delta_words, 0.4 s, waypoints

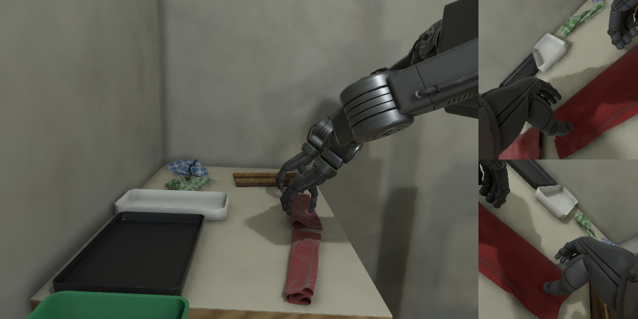R 172 337 1019, 1 100 -3, -100 1 2, 46, tips 13 10 104, 18 69 105, 3 69 105, -10 69 102, -23 72 92. L 167 336 856, 1 100 3, 100 0 -4, 46, tips 13 -10 104, 18 -69 105, 3 -69 106, -10 -69 102, -23 -71 91. Base. Camera 373, 1 24 97, 100 -2 0

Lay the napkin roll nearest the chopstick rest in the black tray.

R left 4 down 21 tipright 1 open 1t500501500i500499500m500500500r500499500l500500500 L left 4 down 20 away 1 tipright 1 open 1t500499500i500500500m500500500r500500500l500501501 B500500500
